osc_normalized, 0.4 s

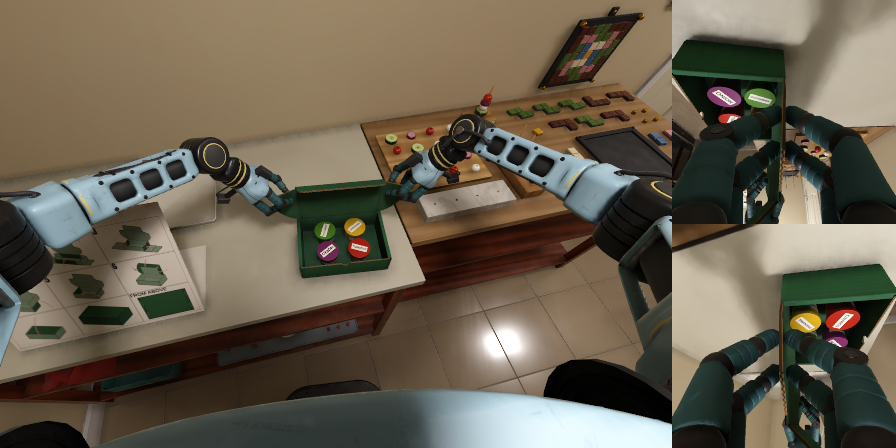R 571 -202 168, 10 52 -85, -99 12 -5, 2, tips 19 -10 131, 19 8 131, -19 9 131, -19 -8 132. L 568 79 168, 12 -52 -84, 99 15 5, 0, tips 18 6 131, 19 -8 131, -19 -9 131, -19 5 130. Base. Head -6 57. Camera 126 -7 737, 54 -5 -84, -10 -99 0

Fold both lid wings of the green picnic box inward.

[-0.094, 0.037, -0.011, 0.030, 0.003, -0.687, 1.00, 0.000, 0.122, -0.065, 0.000, -0.173, -0.103, 0.000, -0.156, -0.102, 0.000, 0.155, -0.110, -0.095, -0.042, -0.004, -0.030, 0.002, 0.691, 1.00, 0.006, -0.067, -0.056, 0.000, 0.095, -0.095, 0.000, 0.101, -0.098, 0.000, -0.087, -0.086, 0.000, 0.000, 0.000, 0.000, 0.000]
